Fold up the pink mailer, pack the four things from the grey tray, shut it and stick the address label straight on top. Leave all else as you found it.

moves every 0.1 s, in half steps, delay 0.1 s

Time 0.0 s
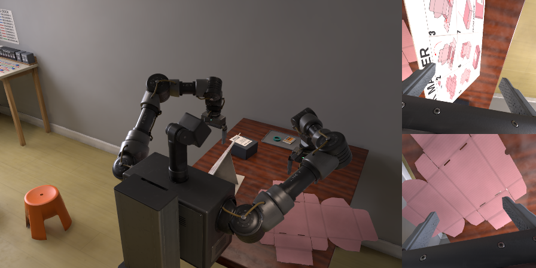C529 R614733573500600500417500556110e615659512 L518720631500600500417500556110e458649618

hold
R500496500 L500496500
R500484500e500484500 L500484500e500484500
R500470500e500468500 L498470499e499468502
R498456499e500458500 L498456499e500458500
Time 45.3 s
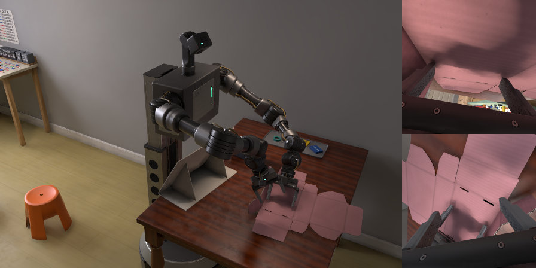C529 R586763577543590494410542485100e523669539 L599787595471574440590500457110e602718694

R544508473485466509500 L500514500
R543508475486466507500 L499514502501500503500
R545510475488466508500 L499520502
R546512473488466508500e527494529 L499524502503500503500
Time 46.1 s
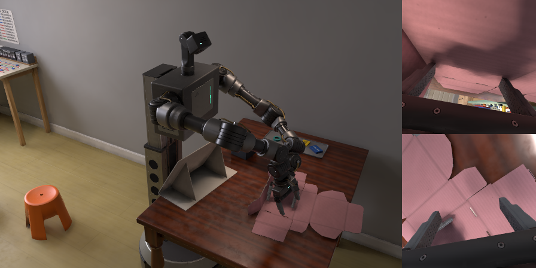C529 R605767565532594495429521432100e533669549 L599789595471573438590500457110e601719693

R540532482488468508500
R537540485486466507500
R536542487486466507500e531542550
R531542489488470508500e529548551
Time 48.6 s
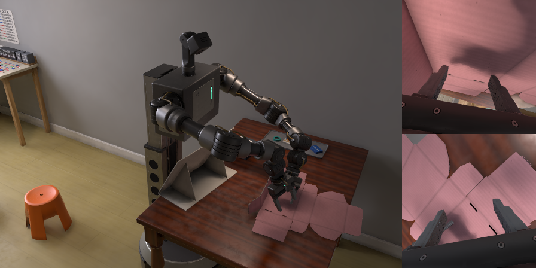C529 R599765568536593496419529449080e527674543 L603783595467580449590510458065e602711686

R457490525514532493500 L510500502511500505460
R457492525514532493500e479498483 L510500502512500503460
R454492527512532492500e483498484 L510500502512500503470
R458492528512532492500 L509502504514502504500
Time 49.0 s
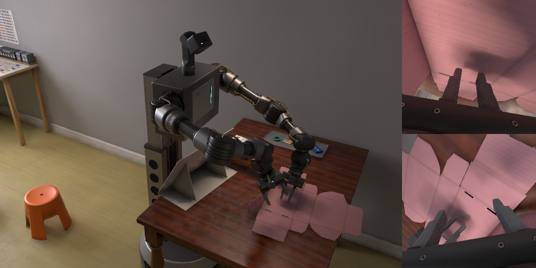C529 R590763574541591495412539473080e521675538 L605783596465583456590516459019e600706677

R461496531514532493500 L510500502512500503500
R468498535514532493500 L507506499
R473502539514532493500 L504520500
R481506546512532492500 L502524501
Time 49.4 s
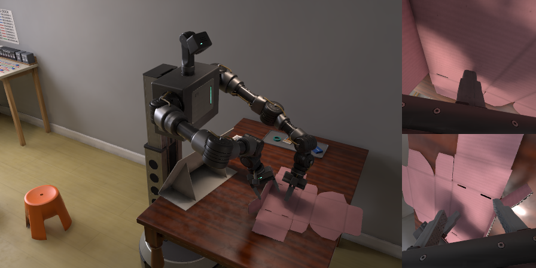C529 R582762581546589494411546500080e520676536 L606785596463585462589521460000e593701665

R485510548511532494500 L500520500
R486512548514532493500 L500518500
R492516546512532492500 L500516500
R505536530509524495500 L500516500
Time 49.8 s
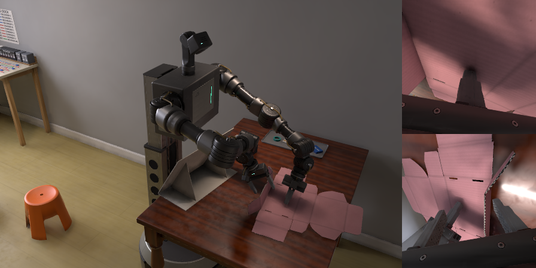C529 R578764591549587491417550526080e525680542 L607789596463585462589521460000e589703662

R521552513505516498500e514540519 L500518500
R538534492503508499500e503524508
R553506477e499500497 L500518500
R564500470e498496495
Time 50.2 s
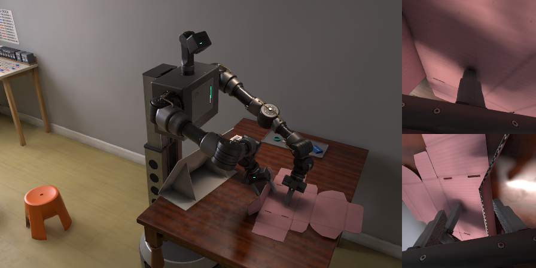C529 R584771593550586488421550535080e529687547 L607789596463584461589521459000e588704662

R564510470e500504500
R556522474e502512505
R548530479e503518508
R535528484e503516508
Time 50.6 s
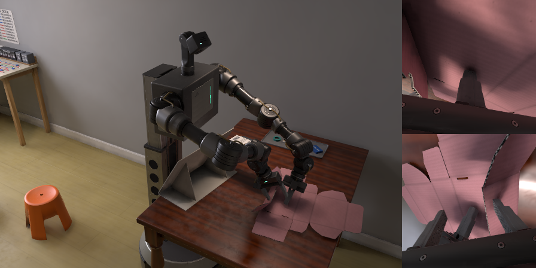C529 R596773587549586489421550535080e530688547 L607789596463584461589521459000e588704662

R521524491
R514520493
R509520493
R509522493
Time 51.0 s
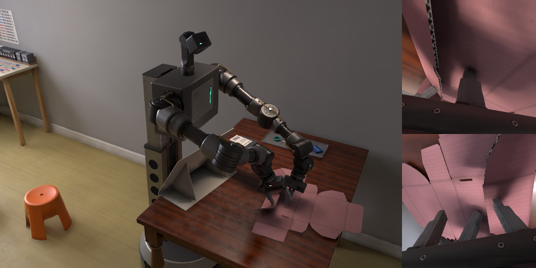C529 R599777586549586489421550535080e530690549 L607789596463584461589520459000e588704662

R509524493
R509526493
R508524492
R507522494
